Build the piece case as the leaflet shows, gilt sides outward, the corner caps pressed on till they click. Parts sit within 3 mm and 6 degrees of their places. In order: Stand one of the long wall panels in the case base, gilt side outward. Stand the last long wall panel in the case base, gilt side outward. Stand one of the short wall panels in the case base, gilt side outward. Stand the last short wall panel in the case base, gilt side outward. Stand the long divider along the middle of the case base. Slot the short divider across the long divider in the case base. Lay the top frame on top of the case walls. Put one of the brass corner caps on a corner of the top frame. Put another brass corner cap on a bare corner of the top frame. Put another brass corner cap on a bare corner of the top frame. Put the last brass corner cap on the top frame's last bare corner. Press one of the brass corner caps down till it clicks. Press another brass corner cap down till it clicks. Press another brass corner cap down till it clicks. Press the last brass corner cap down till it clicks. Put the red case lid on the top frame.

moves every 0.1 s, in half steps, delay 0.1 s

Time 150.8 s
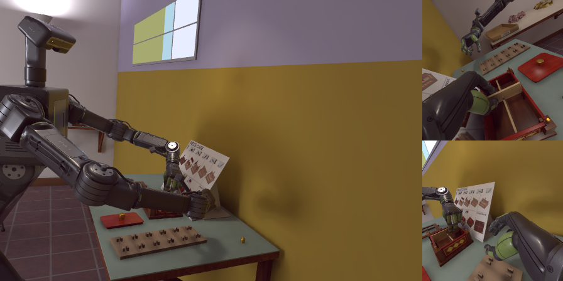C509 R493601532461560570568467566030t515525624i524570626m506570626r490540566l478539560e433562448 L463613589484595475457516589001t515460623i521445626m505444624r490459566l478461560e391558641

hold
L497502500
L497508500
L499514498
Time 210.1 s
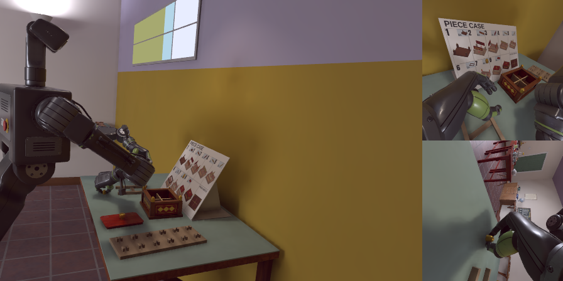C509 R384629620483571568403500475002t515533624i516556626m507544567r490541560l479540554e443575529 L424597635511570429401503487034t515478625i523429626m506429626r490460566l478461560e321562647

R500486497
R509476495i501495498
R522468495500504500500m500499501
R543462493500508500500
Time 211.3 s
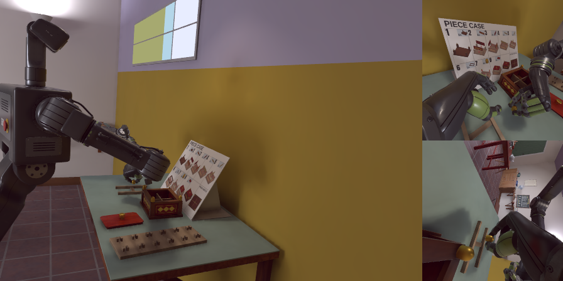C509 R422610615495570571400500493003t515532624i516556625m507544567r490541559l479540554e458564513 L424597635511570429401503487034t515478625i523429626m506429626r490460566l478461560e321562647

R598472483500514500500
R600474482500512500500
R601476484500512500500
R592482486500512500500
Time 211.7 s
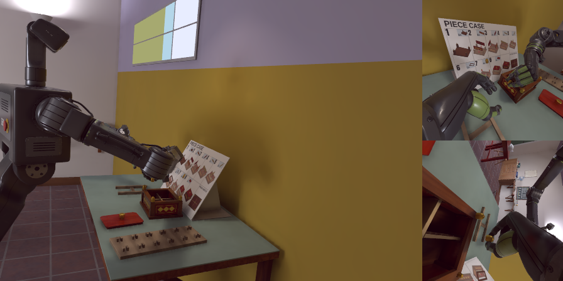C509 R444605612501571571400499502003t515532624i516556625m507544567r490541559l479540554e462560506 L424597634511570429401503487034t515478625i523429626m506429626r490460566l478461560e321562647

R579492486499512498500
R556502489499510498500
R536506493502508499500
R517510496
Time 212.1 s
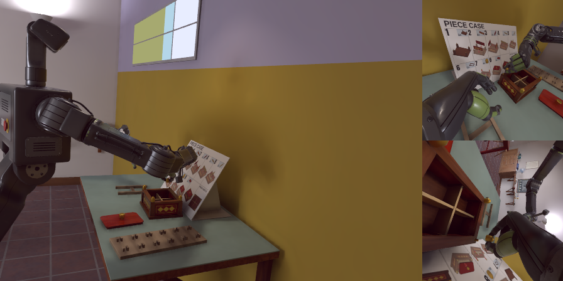C509 R460604609507571570401500510003t515532624i516556625m507544567r490541559l479540554e463558504 L424597634511570429401503487034t515478625i523429626m506429626r490460566l478461560e321562647

R505510496
hold
hold
hold
hold
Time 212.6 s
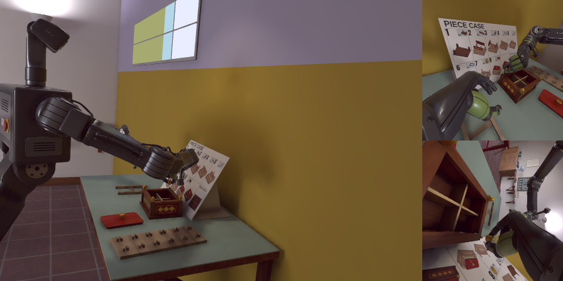C509 R462606609508571570401500511003t515532624i516556625m507544567r490541559l479540554e463559504 L424597634511570429401503487034t515478625i523429626m506429626r490460566l478461560e321562647

R498500501t501506498i500496499
R500504503
R498506504
R498506504
R498506504
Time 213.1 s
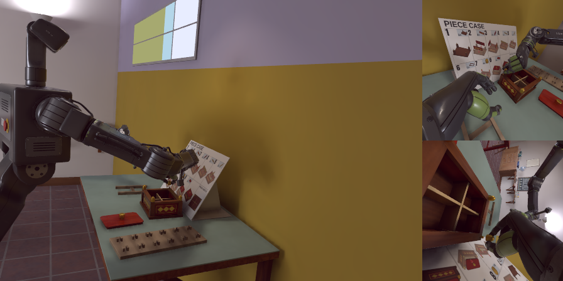C509 R462607610508571570401500511002t516534624i516557626m507544567r490541559l479540554e462559505 L424597634511570429401503487034t515478625i523429626m506429626r490460566l478461560e321562647

R497506503
R498506501
R499506498
R499506498
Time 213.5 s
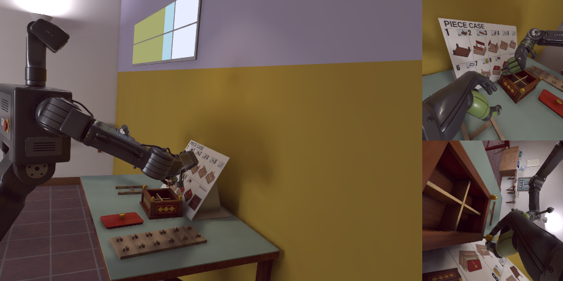C509 R462608611508570570401500511002t516534624i516557626m507544567r490541559l479540554e462560506 L424597634511570429401503487034t515478625i523429626m506429626r490460566l478461560e321562647

R499506498
R499506498
R497506497
hold
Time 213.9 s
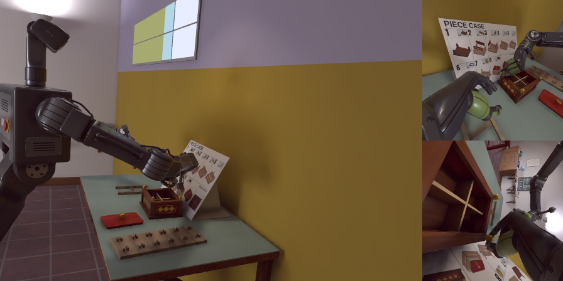C509 R462611611508570570401500512002t516534624i516557626m507544567r490541559l479540554e461561507 L424597634511570429401503487034t515478625i523429626m506429626r490460566l478461560e321562647

hold
hold
hold
Rt500504499i500497499
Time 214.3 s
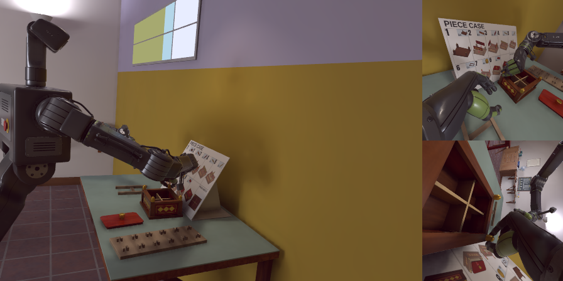C509 R462611611508570570401500511002t515533624i516557626m507544567r490541559l479540554e461561507 L424597634511570429401503487034t515478625i523429626m506429626r490460566l478461560e321562647

R499498498t500501500i500499500
Rt500499500i500501500
Rt500497500i499503500
Rt500495500i499505500
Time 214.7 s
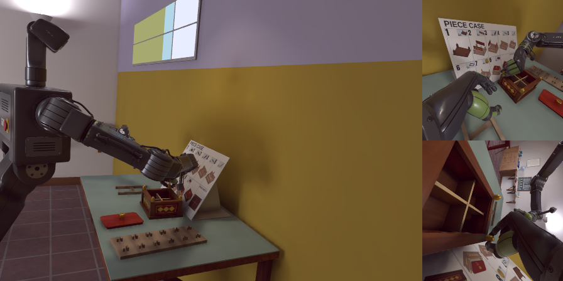C509 R462611611508571570401500511004t515532624i516558626m507544567r490541559l479540554e461561507 L424597634511570429401503487034t515478625i523429626m506429626r490460566l478461560e321562647

Rt500490500i499512500m500500502r500500502l500500502
Rt500493500r500499505l500499504
Rt500497500m500500502l500499504
Rm500500502r500499503l500499503
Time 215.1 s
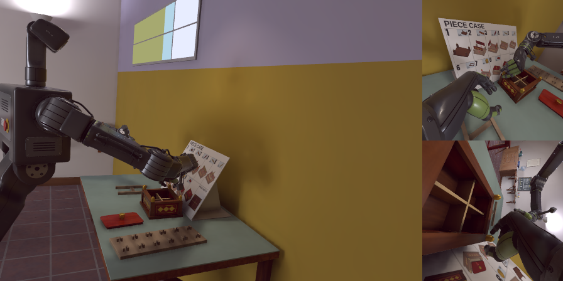C509 R462611611508571570401500511018t515523624i515569626m507544569r490541563l479540557e461561507 L424597635511570429401503487034t515478625i523429626m506429626r490460566l478461560e321562647

Rm499500502r500500502
Rm499500502
Rm500500502l500500501
Rm500500502
R499492498m500500502
R499486498m500500502
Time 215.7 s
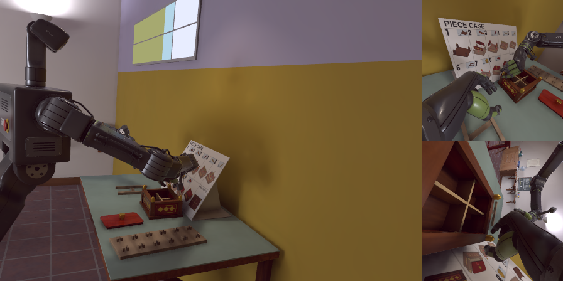C509 R462611611508571570401500511018t515524624i515570626m506543572r490540566l478539560e461561507 L424597634511570429401503487034t515478625i523429626m506429626r490460566l478461560e321562647

R497476497497502500500
R497466497493506501500
R499462498487514503500
R502464499481520505500
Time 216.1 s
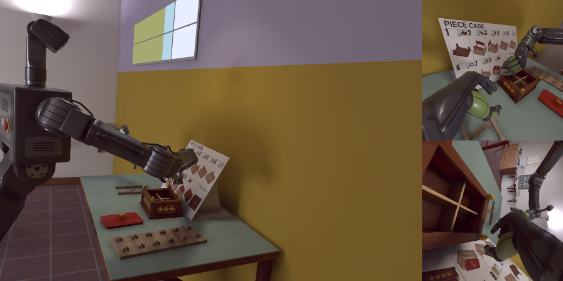C509 R462607611509572568401500514018t515524624i515570626m506543574r490540566l478539560e462558506 L424597634511570429401503487034t515478625i523429626m506429626r490460566l478461560e321562647

R502472499472524507500
R502480499468528508500
R502486499468530511500
R505490496467530514500
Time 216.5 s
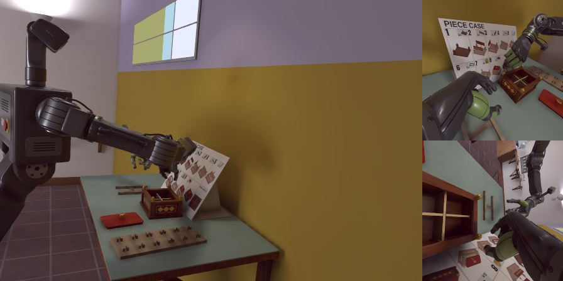C509 R463601610517586548406500534018t515524624i515570626m506543574r490540566l478539560e465550508 L424597634511570429401503487034t515478625i523429626m506429626r490460566l478461560e321562647

R506492495469530516500
R506496495470530517500
R506500495471530519500
R505504496473530520500
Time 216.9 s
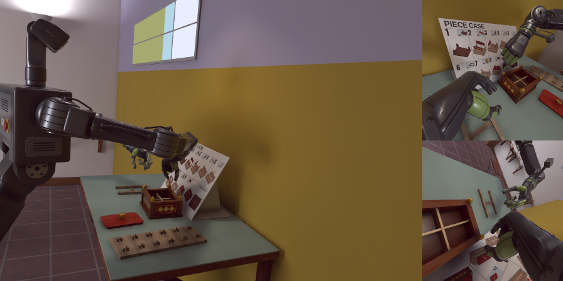C509 R464601609513597522416499555018t515524624i515570626m506543574r490540566l478539560e465544514 L424597634511570429401503487034t515478625i523429626m506429626r490460566l478461560e321562647

R503504497474528519500
R503506497480524517500
R503504497486516512500
R502502496491510508500
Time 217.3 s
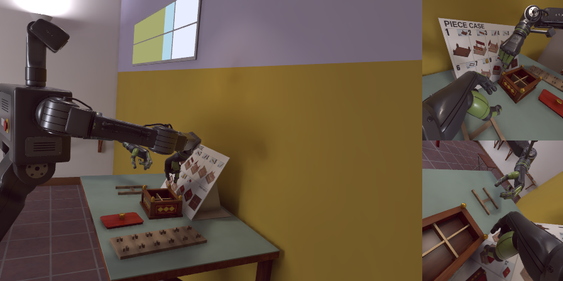C509 R465603608502600503429500570018t515524624i515570626m506543574r490540566l478539560e463543520 L424597635511570429401503487034t515478625i523429626m506429626r490460566l478461560e321562647

hold
hold
Rt508495501i504494500m499494498
Rt512495501i504488498
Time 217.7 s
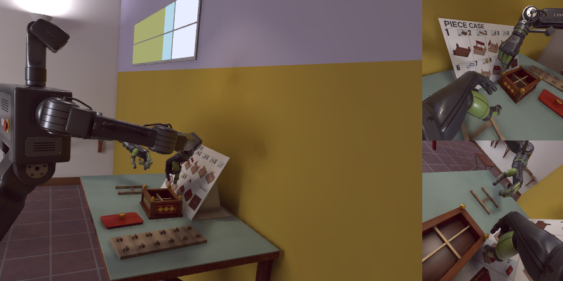C509 R465603608500600500431500572018t515524624i515570626m506543574r490540566l478539560e463543521 L424597634511570429401503487034t515478625i523429626m506429626r490460566l478461560e321562647

Rt512496500i504487497m499495497
Rt510498499i502488496
Rt510499499i502488495
Rt509499499i501488495
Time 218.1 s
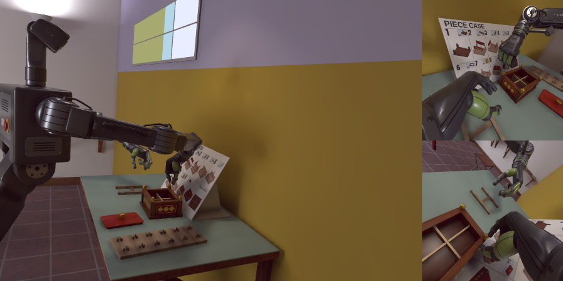C509 R465603608500600500431500572012t530519624i520554622m505537571r490540566l478539560e463543521 L424597635511570429401503487034t515478625i523429626m506429626r490460566l478461560e321562647

Rt508499499i500489494
Rt508500498i499489493
Rt507500498
Rt507500498i499494495
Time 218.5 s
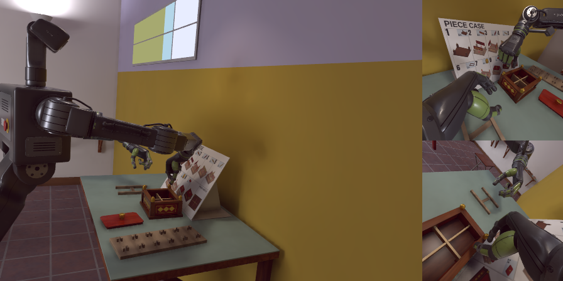C509 R465603608500600500431500572005t542518622i520539614m505537571r490540566l478539560e463543521 L424597635511570429401503487034t515478625i523429626m506429626r490460566l478461560e321562647

Rt507500499i500497496
Rt507500499
Rt506500498i499498496
R500502497t505500498
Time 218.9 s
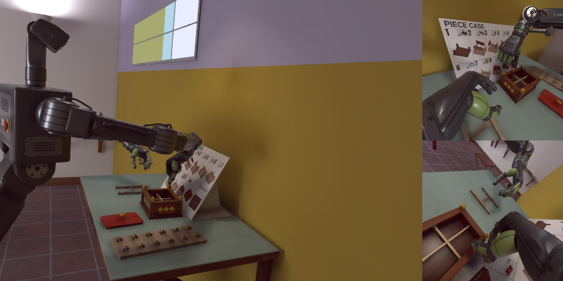C509 R465603608500600500431500572003t549518621i520535609m505537571r490540566l478539560e463543521 L424597635511570429401503487034t515478625i523429626m506429626r490460566l478461560e321562647

R500506497i500498496
R499512496t503500499i500498496
R501516494t503500499
R501520494t503501499i500499496
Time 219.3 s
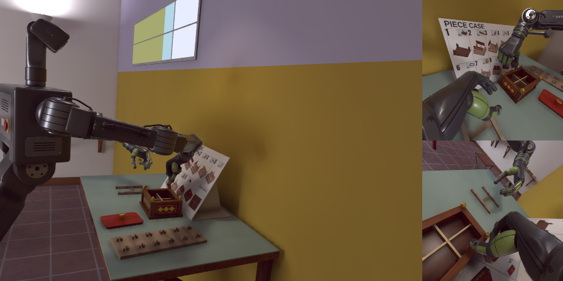C509 R465605607500600500431500572002t555518619i519532604m505537571r490540566l478539560e462544522 L424597635511570429401503487034t515478625i523429626m506429626r490460566l478461560e321562647

R500522497t503501499
R499522498t503501499i500499496
R499522498t503500499i500499496
R497520497t503500499i500499496
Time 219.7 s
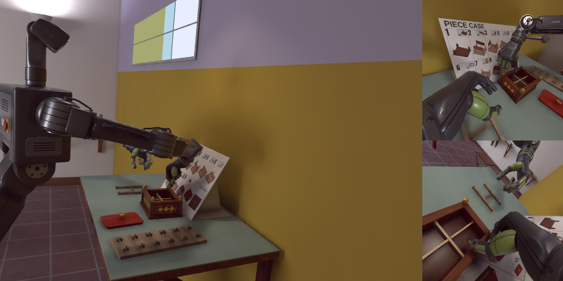C509 R466610607500600500431500572000t559519617i519531599m505537571r490540566l478539560e461546522 L424597635511570429401503487034t515478625i523429626m506429626r490460566l478461560e321562647

R497518497t503500499i500499496
R500512497i500500496
R500508497t503501498i500500496
Ri500500496
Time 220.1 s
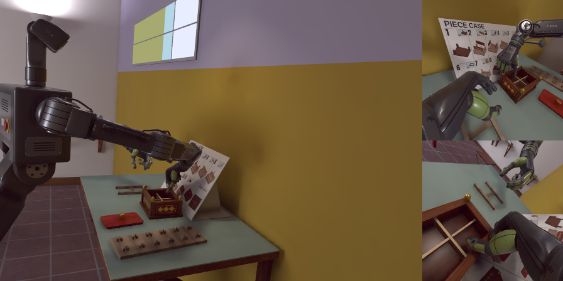C509 R466614607500600500431500572000t562518616i519530594m505537571r490540566l478539560e460549523 L424597634511570429401503487034t515478625i523429626m506429626r490460566l478461560e321562647

Rt503501498i500500496
Ri500500496
Rt503500499i500500496
Ri500500496
R497504497t503500499i500500496
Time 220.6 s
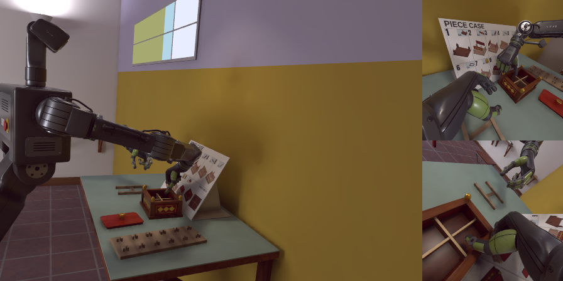C509 R466615607500600500431500572000t567520614i519530587m505537571r490540566l478539560e460549523 L424597635511570429401503487034t515478625i523429626m506429626r490460566l478461560e321562647

R497510497t503501499i500501497
R499512498t503501499i500501497
R500514497t503501498i500502497
R499520496t504501497i500502498m501500500
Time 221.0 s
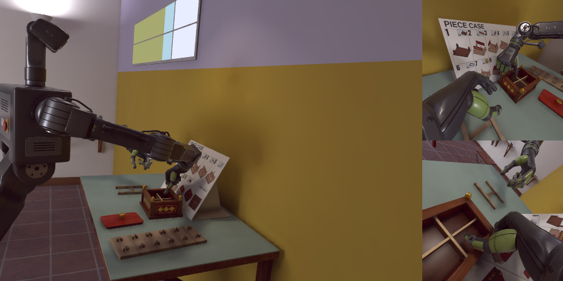C509 R465616607500600501431499572000t571520612i519530581m505536570r490540566l479539560e460550524 L424597634511570429401503487034t515478625i523429626m506429626r490460566l478461560e321562647

R499524496t505501496i500503498
R500528497t506501496i500503499
R501534494t507502495i501503499m500500501
R501536494t506503495i501504500m499500502
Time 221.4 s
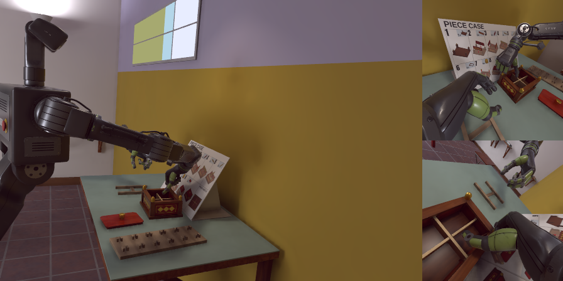C509 R465616608500600502431498572000t576522608i519532576m506536569r490540566l478539560e459551524 L423597634511570429401503487034t515478625i523429626m506429626r490460566l478461560e322562647

R501538494t507502495i502504501m499500503
R502540493t507501494i502504501m498500505
R502542493t507501494i502505501m498501506
Rt507500494i502504501
